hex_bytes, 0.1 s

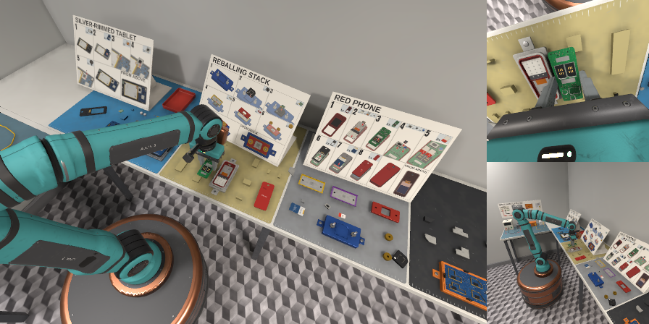R -89 730 489, -1 100 0, -91 -1 41, 43. Camera 780, 5 82 57, 100 -6 0

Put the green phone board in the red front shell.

7EA76A815800800800A49
